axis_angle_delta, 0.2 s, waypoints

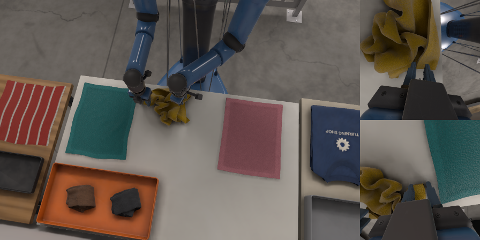R 369 -200 862, 4 8 -100, -14 -99 -9, 33. L 342 -21 892, -13 6 -99, -91 38 14, 23. Base. Camera 822 53 2039, -31 -6 -95, -14 99 -1

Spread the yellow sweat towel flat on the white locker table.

right position: -0.1 -0.2 -0.4
left position: 0.5 -0.2 -0.2
base: 0.0 0.0 0.0
